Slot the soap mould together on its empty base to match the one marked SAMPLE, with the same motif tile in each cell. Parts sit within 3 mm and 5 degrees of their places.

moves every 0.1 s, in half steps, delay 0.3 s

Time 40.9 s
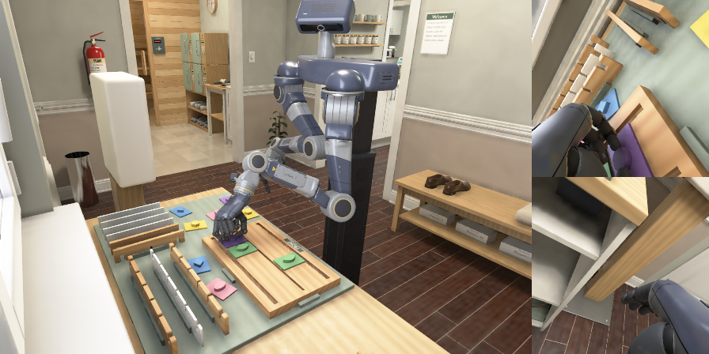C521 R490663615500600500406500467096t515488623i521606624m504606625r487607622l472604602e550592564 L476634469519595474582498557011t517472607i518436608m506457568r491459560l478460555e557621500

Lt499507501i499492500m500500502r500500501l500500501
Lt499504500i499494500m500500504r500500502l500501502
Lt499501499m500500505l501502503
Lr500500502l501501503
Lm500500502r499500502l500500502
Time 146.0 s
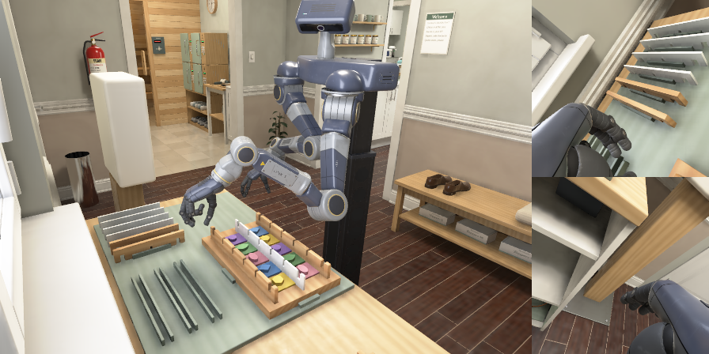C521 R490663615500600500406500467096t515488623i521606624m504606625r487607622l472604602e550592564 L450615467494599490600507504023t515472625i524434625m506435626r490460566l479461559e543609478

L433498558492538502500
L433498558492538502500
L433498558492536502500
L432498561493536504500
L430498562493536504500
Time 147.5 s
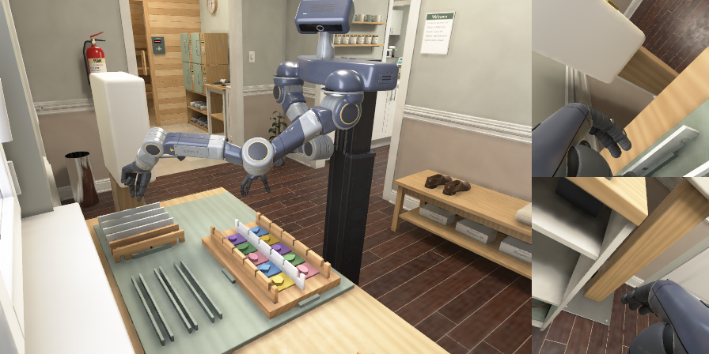C521 R490663616500600500406500467096t515488623i521606624m504606625r487607622l472604602e550592564 L392621514477596484557500418023t515472625i524434625m506435626r490460566l479461559e493576495

hold
hold
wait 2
L504498500
hold
hold
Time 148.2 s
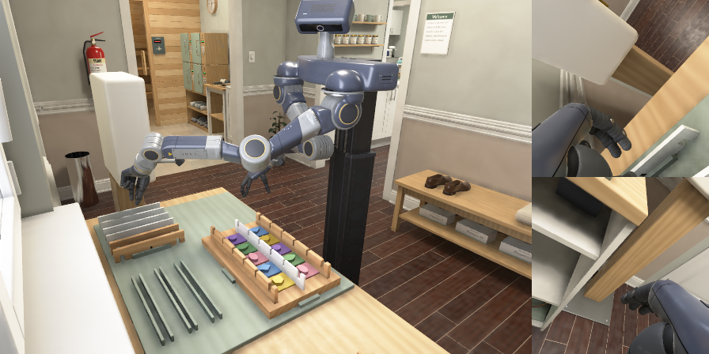C521 R490663616500600500406500467096t515488623i521606624m504606625r487607622l472604602e550592564 L391623515475595484556500417023t515472625i524434625m506435626r490460566l479461559e492576496

hold
L503526501t500495500i500505500m500505500
L503550501t500494500m500506500
L503542501t500494500i500506500m500506500
L500520500t500494500i500506500m500506500
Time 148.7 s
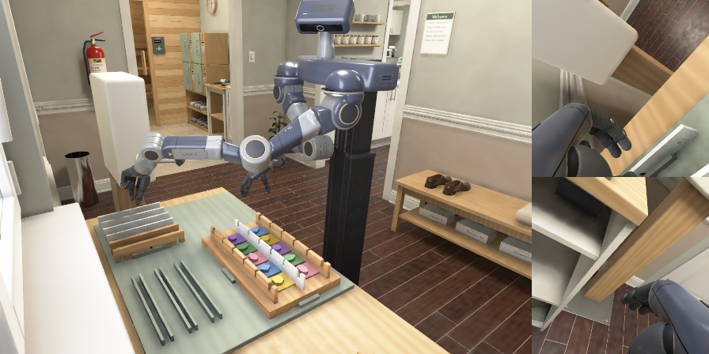C521 R490663616500600500406500467096t515488623i521606624m504606625r487607622l472604602e550592564 L391624515475595484556500417023t515472625i524434626m506435626r490460566l479461559e493577496

L501508502t500495500i500506500m500506500
L504502503501502502500t500495500i500506500m500506500
Lt500495500i499506500m500506500
Lt501497499i499502499m500502499
Lt501492497i499503498m499503497r500500498l500500499
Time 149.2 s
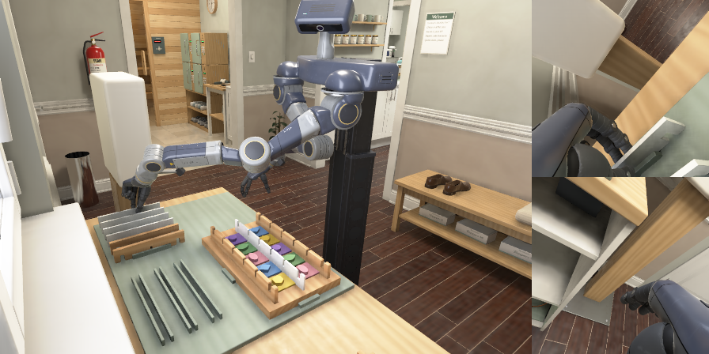C521 R490663616500600500406500467096t515488623i521606624m504606625r487607622l472604602e550592564 L391632515475595484555500417004t515463625i524444626m507444626r490460566l479461559e493579498

Lt501491496r500500497l501500497
Lt501490497i499504499m500505498
Li499505499r500500497l501499497
Lr500500497l500500498
L503498501m499505498l500500498
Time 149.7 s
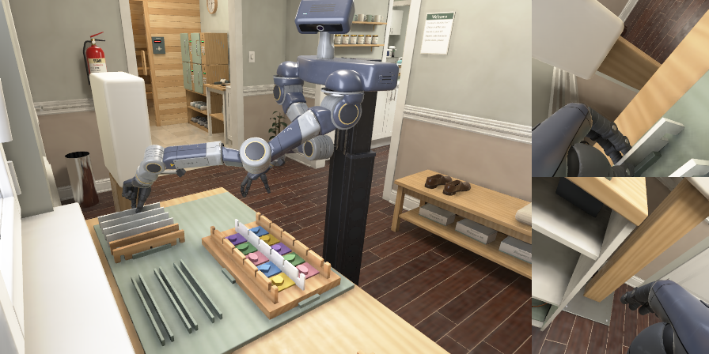C521 R490663616500600500406500467096t515488623i521606624m504606625r487607622l472604602e550592564 L391632515475595484555501417001t515462624i524445625m506446625r490460564l479461558e493579498

Lr500500498l501501499
Lt501492498m499504498
Li499504499
Ll501501500
hold
hold
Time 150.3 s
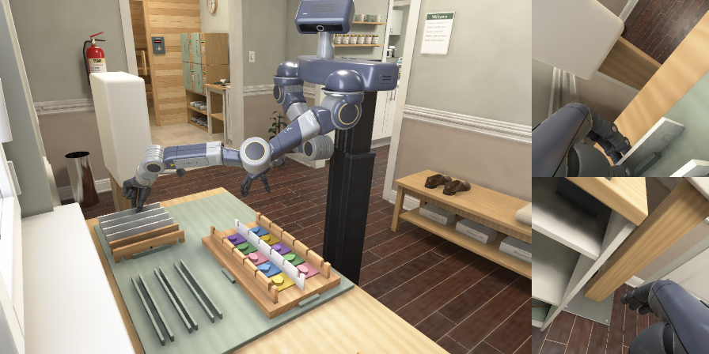C521 R490663616500600500406500467096t515488623i521606624m504606625r487607622l472604602e550592564 L391632515475595484555501416001t515462625i524446626m506446626r491460560l480462555e493579498

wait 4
L503486501
L503470501
L503444501e498480483
L506422499
L517422494
L532438484
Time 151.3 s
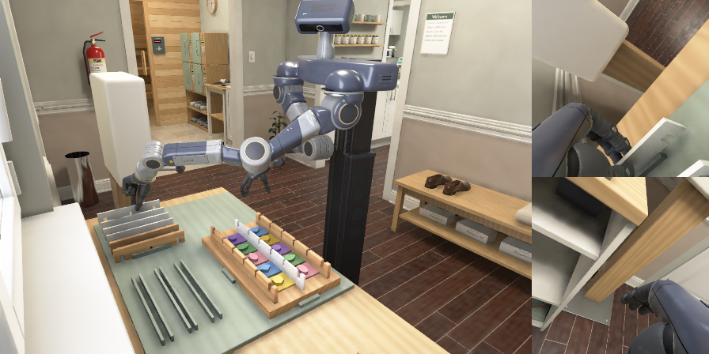C521 R490663615500600500406500467096t515488623i521606624m504606625r487607622l472604602e550592564 L391626515475595484555501417001t515462625i524446626m506446626r491460560l480462555e493577496

L554458469
L572476455
L584490449
L592498447e569544446
L592500447499500498500e573540453
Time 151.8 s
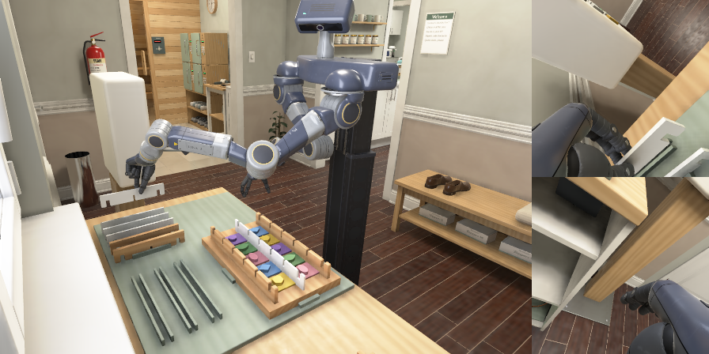C521 R490663616500600500406500467096t515488623i521606624m504606625r487607622l472604602e550592564 L402611508474595484555501417001t515462625i524446626m506446626r491460560l480462555e501581484

L592500447e572538464
L592500447e573536471
L591502446
L591502446
L591500446500500500500
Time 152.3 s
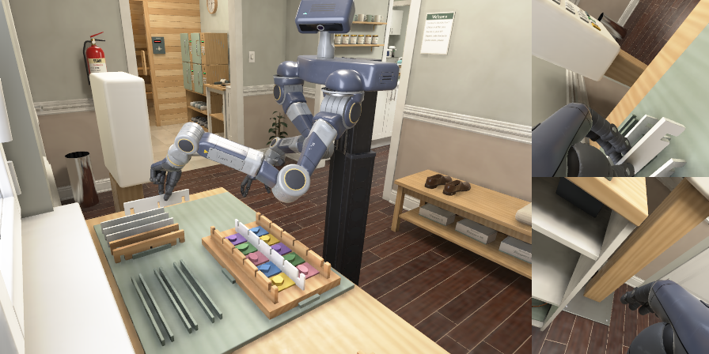C521 R490663615500600500406500467096t515488623i521606624m504606625r487607622l472604602e550592564 L428610492474595484555501417001t515462625i524446626m506446626r491460560l480462555e522593472

L592500447
L592500447
L590500446
L590500446e563514500
L591500446499502498500e561510501
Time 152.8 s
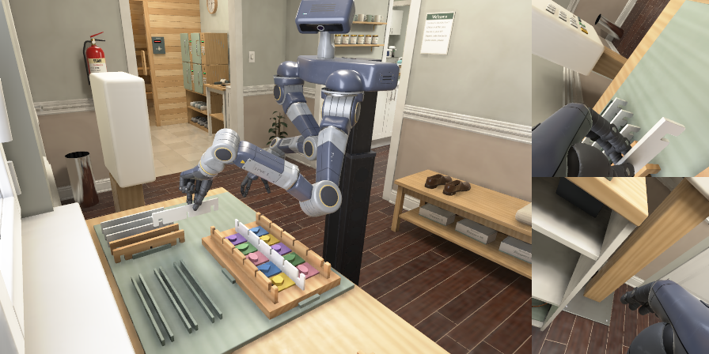C521 R490663615500600500406500467096t515488623i521606624m504606625r487607622l472604602e550592564 L453611477474595483556501417001t515462625i524446626m506446626r491460560l480462555e542602470

L591498446e556510505
L592498447e554510509
L592500447500500500500e553506507
L591500446e565492497
L591500446e577478489
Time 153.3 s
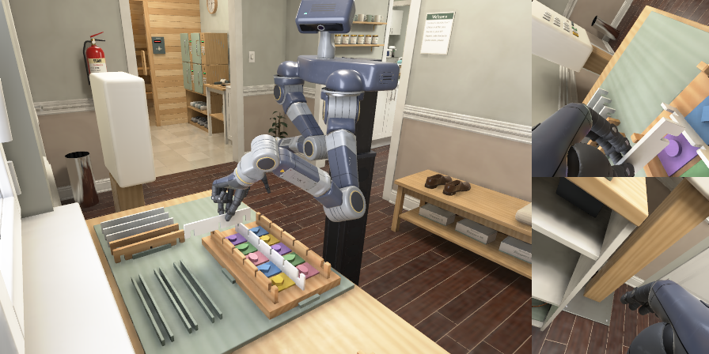C521 R490663615500600500406500467096t515488623i521606624m504606625r487607622l472604602e550592564 L478611461474595483555500417001t515462625i524446626m506446626r491460560l480462555e558606471

L591500446e566480494
L590500446e550488502
L587502450
L580504454
L557510467497500499500
